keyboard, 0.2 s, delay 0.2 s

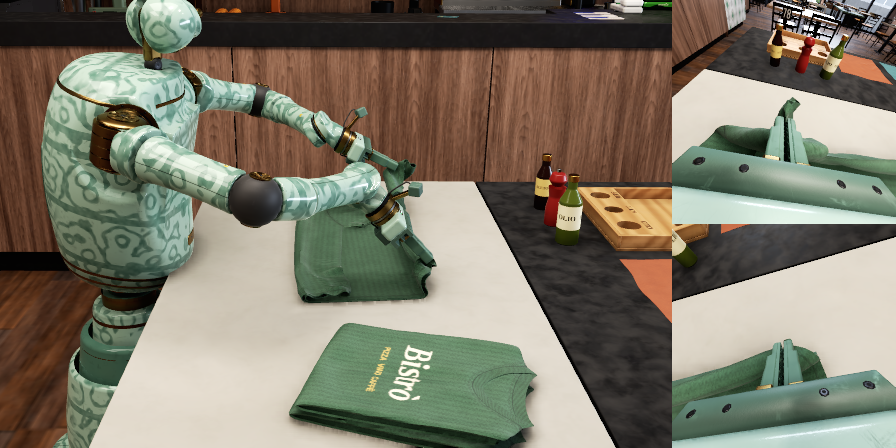R 189 652 1502, 68 74 1, 0 2 -100, 3. L 147 589 1940, 89 45 1, 1 1 -100, 4. Base. Camera 728, 0 36 93, 100 0 0

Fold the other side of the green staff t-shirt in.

R> a7 f4 x2 L> a14 f10 l2 x2
